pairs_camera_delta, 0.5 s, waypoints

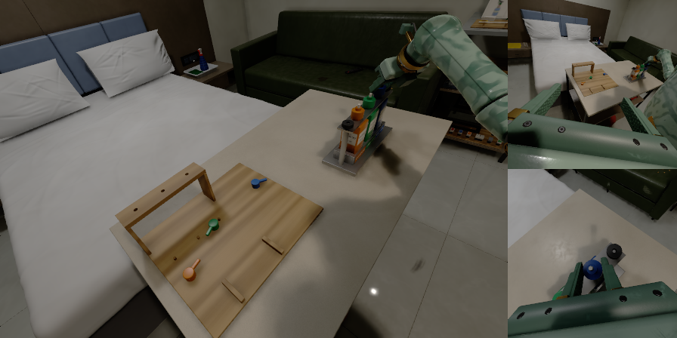R 383 -250 699, -6 17 98, 96 -25 10, 32. L -8 217 -111, -21 -33 92, 97 -21 15, 110. Base. Camera 509, -12 -73 -67

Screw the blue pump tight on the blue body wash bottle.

R: position x=+0 y=+0 z=+0 grip=+14 | L: position x=+0 y=+0 z=+0 rotation rx=-0.1 ry=+0.1 rz=+0.0 | base forward=+0 left=+0 turn_left=+0.0
